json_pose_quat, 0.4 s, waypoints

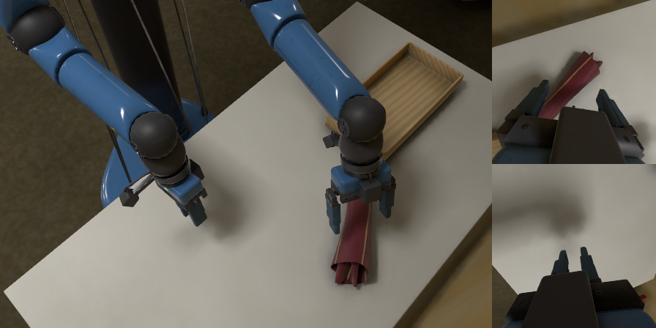R 505 -8 87, 24 10 -97, 88 40 26, 26. L 632 288 100, 39 -2 -92, -4 -100 0, 94. Base. Camera 892 -21 924, -47 15 -87, 35 94 -2
{"right": {"position": [0.505, -0.008, 0.087], "rotation": [0.073, 0.538, 0.833, 0.109], "gripper": 0.026}, "left": {"position": [0.632, 0.288, 0.100], "rotation": [0.004, 0.980, -0.021, 0.199], "gripper": 0.094}, "base": [0.000, 0.000, 0.000]}

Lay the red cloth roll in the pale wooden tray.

{"left": {"position": [0.629, 0.278, 0.102], "rotation": [0.011, 0.942, -0.298, 0.154]}}
